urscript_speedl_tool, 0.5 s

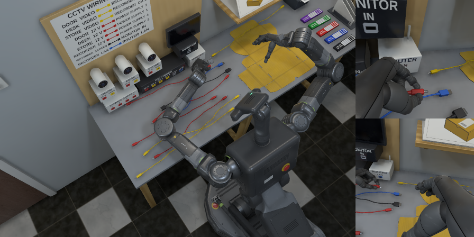R 372 1189 964, -45 88 -15, -33 0 94, 96, tips 15 -12 123, 21 106 124, 4 106 125, -13 107 122, -28 104 102. L 128 1376 1020, 59 71 38, 54 0 -84, 0, tips 14 -36 123, 18 -57 125, 6 -45 63, -10 -43 56, -22 -42 51. Base. Camera 2246, -3 89 45, 100 3 0

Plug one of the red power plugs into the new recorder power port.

speedl(in_tool([0.000, 0.000, 0.000, 0.00, 0.00, 0.00]), a=5) # right
rq_move(0) # right
set_thumb([0.000, 0.000, 0.000]) # right
set_index([0.000, 0.000, 0.000]) # right
set_middle([0.000, 0.000, 0.000]) # right
set_ring([0.000, 0.000, 0.000]) # right
set_little([0.000, 0.000, 0.000]) # right
speedl(in_tool([-0.036, 0.151, -0.171, 0.21, -0.01, -0.21]), a=5) # left
rq_move(255) # left
set_thumb([0.001, -0.002, 0.000]) # left
set_index([0.001, 0.001, -0.001]) # left
set_middle([0.000, 0.000, 0.000]) # left
set_ring([0.000, 0.000, 0.000]) # left
set_little([0.000, 0.000, 0.000]) # left
set_base([0.000, 0.000, 0.000])
